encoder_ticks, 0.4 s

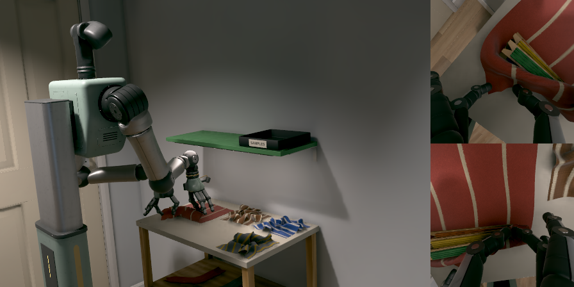R joints 22 -6 -41 74 40 -99 89, 520 -12 45, 2 -8 -100, 3 -100 8, 0, tips 0 6 141, 23 77 145, 0 23 145, -23 78 145. L joints 3 14 -44 105 23 -95 152, 423 89 33, 15 9 -98, 65 -76 3, 36, tips 0 27 145, 23 -103 129, 0 -26 147, -23 -99 132. Torso joints 846. Base. Camera -725 -1553 701, 66 73 -18, 74 -67 -6
2297,1979,1581,2895,2501,924,3057,0,0,6,141,23,77,145,0,23,145,-23,78,145,2087,2202,1546,3240,2314,964,3777,36,0,27,145,23,-103,129,0,-26,147,-23,-99,132,846,0,0,2048

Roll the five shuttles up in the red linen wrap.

2297,1979,1582,2895,2501,925,3057,0,0,8,141,23,77,145,0,18,144,-23,78,145,2082,2195,1555,3220,2313,984,3768,35,0,27,145,23,-103,129,0,-26,147,-23,-103,128,846,0,0,2048
